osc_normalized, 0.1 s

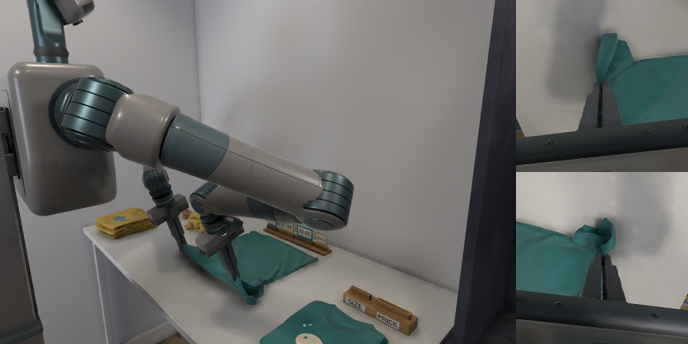R 405 -154 80, 29 0 -96, -96 -1 -29, 4. L 403 148 79, 29 0 -96, 96 0 29, 4. Base. Camera -114 -859 582, 64 73 -22, 75 -66 -2

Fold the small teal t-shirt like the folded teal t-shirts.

[-0.032, 0.002, -0.033, 0.000, -0.017, 0.000, 0.98, -0.033, 0.003, -0.031, -0.001, -0.007, -0.001, 0.99, 0.000, 0.000, 0.000]
